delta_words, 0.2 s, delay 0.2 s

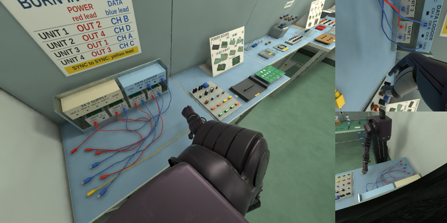R 137 574 387, 49 67 56, -75 0 66, 15, tips 13 20 105, 13 59 106, 5 37 62, -8 33 56, -18 33 50. Base. Head -45 55. Camera 1525, 0 82 57, 100 0 0

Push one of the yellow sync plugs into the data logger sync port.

R right 42 down 40 near 34 cw 12t500500500i500500500m500500500r500500499l500500500 B500500500 E500500
